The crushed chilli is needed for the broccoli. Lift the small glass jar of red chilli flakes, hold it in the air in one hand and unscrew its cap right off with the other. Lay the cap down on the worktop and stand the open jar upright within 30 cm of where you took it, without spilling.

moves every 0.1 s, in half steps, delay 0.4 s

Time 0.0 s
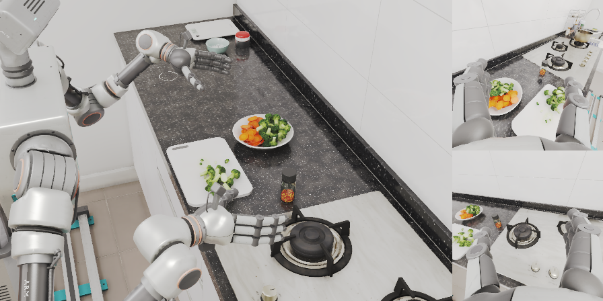C536 R515695465577523559562495422126t500425645i523574647m500574647r477574647e415726386 L490700618584523451450501414126t500576645i523426647m500426647r477426647e382744646

hold
B500504500
B500513500
B500525500
B500538500
B500549500
B500556500
B500561500
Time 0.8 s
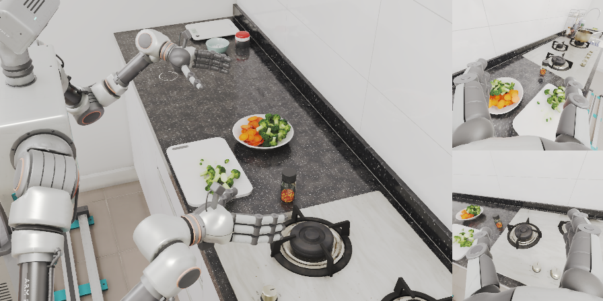C536 R514696468577523560562496422126t500425645i523574647m500574647r477574647e414726389 L489699620584524451450501414126t500576645i523426647m500426647r477426647e381744648

B500563500
B500562500
B500558500
B500552500
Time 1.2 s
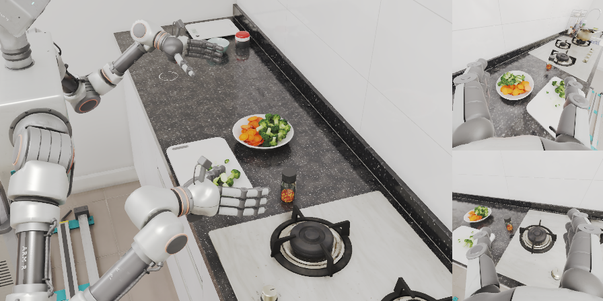C536 R506695489577523560562495422126t500425645i523574647m500574647r477574647e408726407 L482700642584523451450501414126t500576645i523426647m500426647r477426647e375744667

B500544500
B500534500
B500522500
B500509500
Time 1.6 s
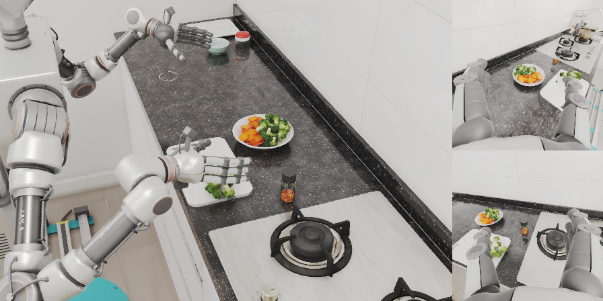C536 R498695515577523559562495422126t500425645i523574647m500574647r477574647e399726433 L473700668584523451450501414126t500576645i523426647m500426647r477426647e366744692

hold
hold
R510512502500502500500t500505500i500495500m500495500r500495500 B500501500
R518524513500504502500t500510500i500490500m500490500r500490500
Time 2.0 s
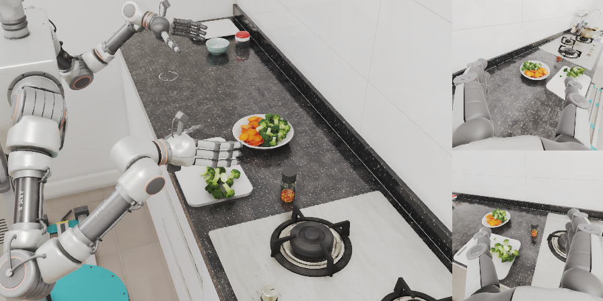C536 R493695528577523559562495422126t500425645i523574647m500574647r477574647e394726448 L469700681584523451450501414126t500576645i523426647m500426647r477426647e361744707

R535544523500506504500t500511500i500489500m500489500r500489500
R549564525500510504500t500510499i500489499m500489499r500489499
R559576522500512506500t500508499i500491499m500491499r500491499
R563580524500512506500t500506500i500496500m500496500r500496500
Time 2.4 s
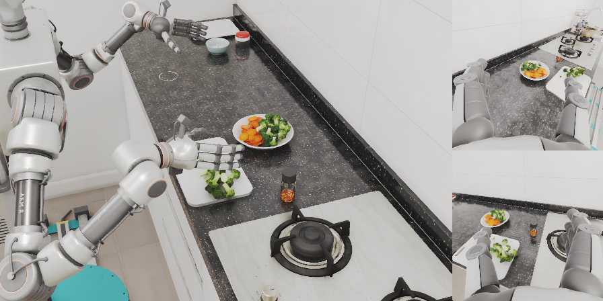C536 R495697527578523559561496421125t500427645i523570647m500570647r477570647e394727448 L469699679584524451450501414126t500576645i523426647m500426647r477426647e361744708

R563580530500512506500t500499501i500498501m500498501r500498501
R559578532500512506500t500512502i500491501m500491501r500491501
R555574528500508506500t500500499i500499500m500499500r500499500
R551568523500506504500t500503500i500499500m500499500r500499500
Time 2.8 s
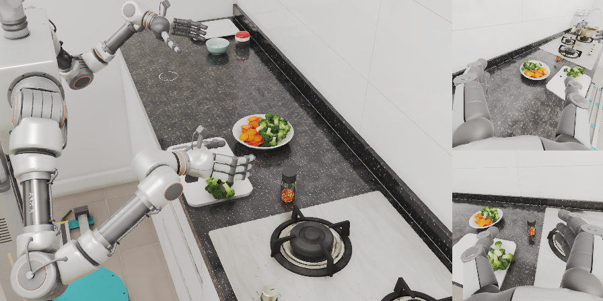C536 R506711533581526553555498417100t500439645i523557646m500557646r477557646e400730452 L469700680584524451450501414126t500576645i523426647m500426647r477426647e360744708

R543560519t500499498i500504499m500504499r500504499
R533550519t500500499
R524538515
R518526509
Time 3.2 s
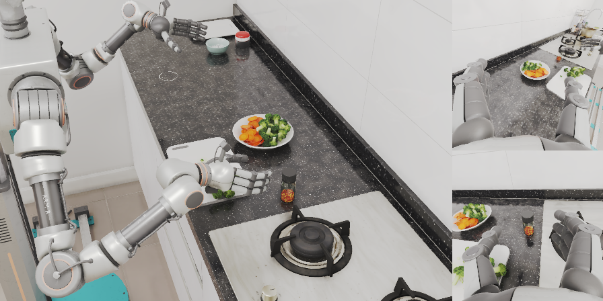C536 R520730540583529547549501413093t500443646i523553647m500553647r477553647e410741463 L469700680584524451450501414126t500576645i523426647m500426647r477426647e360744708

R512516506
R506510502
hold
hold
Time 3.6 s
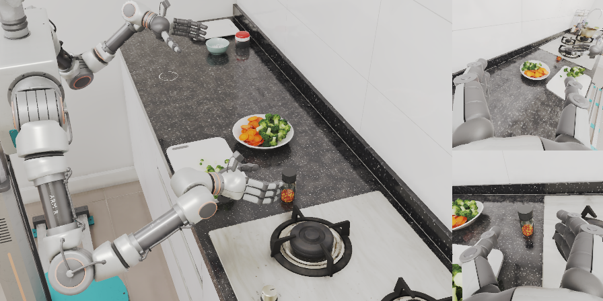C536 R526738543584529547549501413095t500443645i523556646m500556646r477556646e412743467 L469700680584524451450501414126t500576645i523426647m500426647r477426647e360744708

hold
R504504504500502500500t500507500i500494500m500494500r500494500 Lt500494500i500506500m500506500r500506500
R510512508500502498500t500512500i500488500m500488500r500488500 Lt500489500i500511500m500511500r500511500
R518522513502500496500t500512500i500487500m500487500r500487500 Lt500488500i500512500m500512500r500512500
R527530517504500494500i500488500m500488500r500488500 Lt500490500i500511500m500511500r500511500
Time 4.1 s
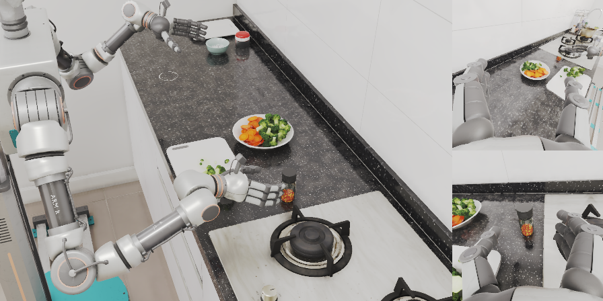C536 R527740543584529547549501413095t500443645i523556646m500556646r477556646e413744468 L469700680584523451450501414126t500576645i523426647m500426647r477426647e360744708

R533534517504500492500i500495500m500495500r500495500 Lt500493500i500511500m500511500r500511500
R533536519504500492500t500504500i500496500m500496500r500496500 Lt500494500i500511500m500511500r500511500
R533536521504502492500t500495500i500499500m500499500r500499500 Lt500494500i500511500m500511500r500511500
R531534519504502492500t500505500i500493500m500493500r500493500 Lt500493500i500511500m500511500r500511500
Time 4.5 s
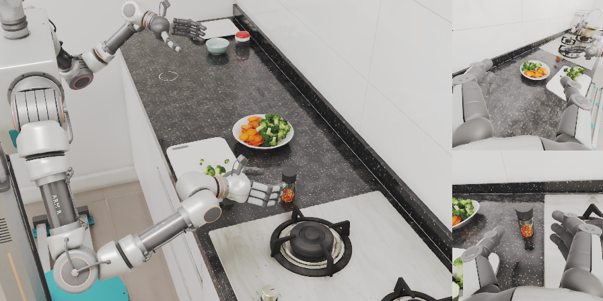C536 R530743545584527546548500412074t500453645i523545646m500545646r477545646e415746472 L469700680584523451450501414109t500565645i523438647m500438647r477438647e360744708

R527528517t500502500i500499500m500499500r500499500 Lt500492499i500511500m500511500r500511500
R522524513502500498500t500504500 Lt500491499i500510500m500510500r500510500
R518520511t500506499i500499500m500499500r500499500 Lt500491500i500505500m500505500r500505500
R514516508t500502500i500499500m500499500r500499500 Lt500490500i500504500m500504500r500504500
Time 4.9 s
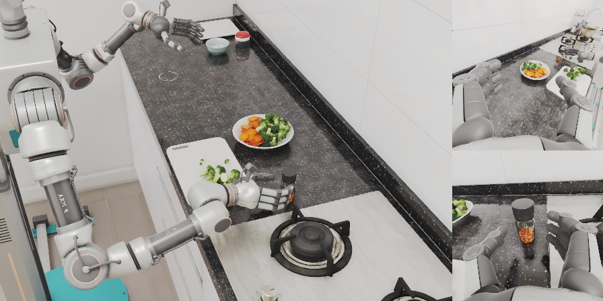C536 R536750549586521547548500412067t500455645i523540646m500540646r477540646e418747475 L469700680584524451450501414091t500559646i523449647m500449647r477449647e360744708

R508510506t500502500 Lt500490500
R504506504t500507500i500495500m500495500r500495500 Lt500498500i500503500m500503500r500503500
R502502502t500503500i500499500m500499500r500499500 Lt500486499i500509499m500509499r500509499
Rt500501500i500501500m500501500r500501500 Lt500497500i500500499m500500499r500500499
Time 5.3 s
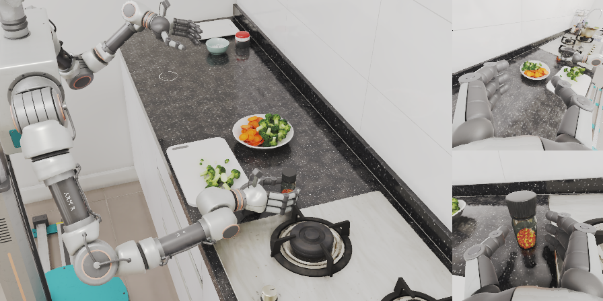C536 R542755552587518547547500412062t500458645i523538646m500538646r477538646e422747478 L469700680584524451450501414071t500550645i523461647m500461647r477461647e360744708

Ri500502500m500502500r500502500 Lt500491498i500503499m500503499r500503499
Lt500502500i500496500m500496500r500496500
Rt500503500i500497500m500497500r500497500 Lt500502500
Rt500505500i500495500m500495500r500495500
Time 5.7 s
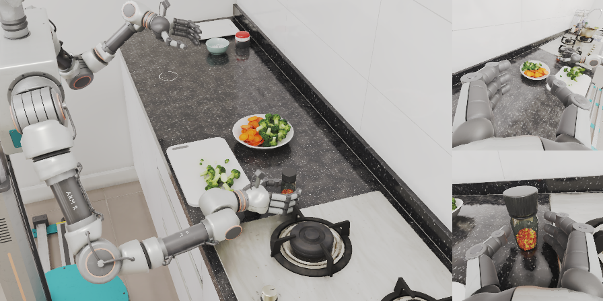C536 R543757553587518547547500412055t500463645i523535646m500535646r477535646e424747479 L469700680584523451450501414059t500542645i523465647m500465647r477465647e360744708

R502500500
Rt500505500i500495500m500495500r500495500
Rt500504499i500498500m500498500r500498500
Rt500513497i500493499m500493499r500493499
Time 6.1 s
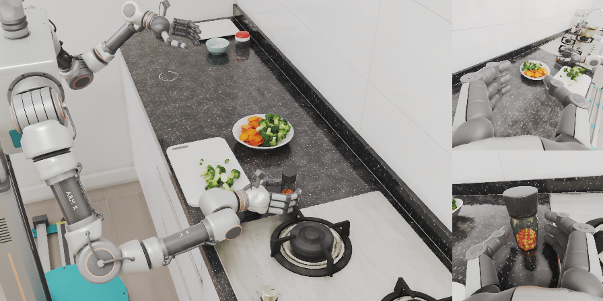C536 R543757553587518547547500412053t500464645i523535646m500535646r477535646e424747479 L469700680584523451450501414057t500538645i523464646m500464646r477464646e360744708

Rt500521494i500489498m500489498r500489498
Rt500518495i500491498m500491498r500491498
Rt500497502i500501501m500501501r500501501
Rt500509498i500496499m500494499r500494499
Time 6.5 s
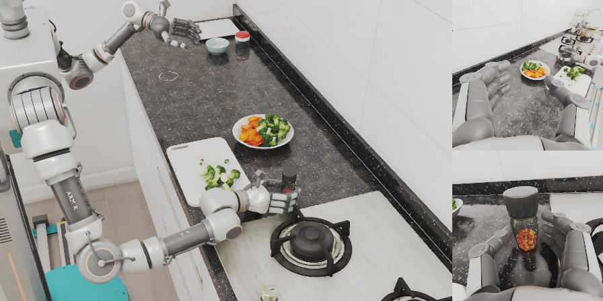C536 R543757553587518547547500412045t500468645i523531646m500531646r477531646e424747479 L469700680584523451450501414058t500539645i523463646m500463646r477463646e360744708

Rt500523492i500488498m500487497r500487497
Rt500533484i500483495m500481494r500481494
hold
R500500500t500533484i500483495m500480494r500480494
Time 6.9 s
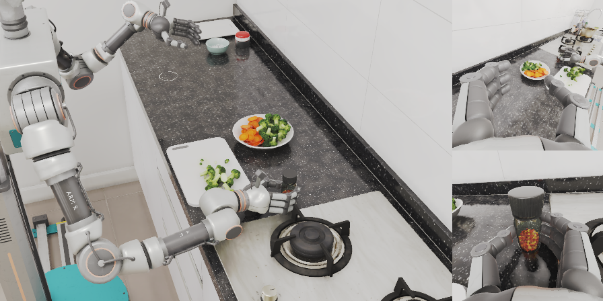C536 R543757553587518547547500412038t500473644i523527646m500528646r477528646e424747479 L469700680584523451450501414058t500539645i523463646m500463646r477463646e360744708

Rt500532485
hold
hold
Rt500517494i500491498m500490498r500490498
Rt500501500i500499500m500499500r500499500
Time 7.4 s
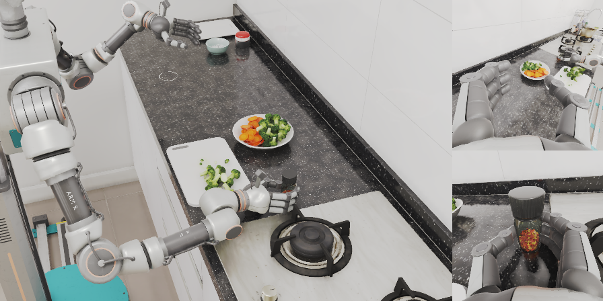C536 R543757553587518547547500412033t500476644i523525646m500527646r477527646e424747479 L469700680584523451450501414058t500539645i523463646m500463646r477463646e360744708

Rt500499500i500501500m500501500r500501500
Rt500499500i500502500m500502500r500502500
Rt500499500i500502500m500502500r500502500
Rt500498500i500503500m500502500r500503500
Rt500494500i500505500m500504500r500505500
Rt500493500r500503500
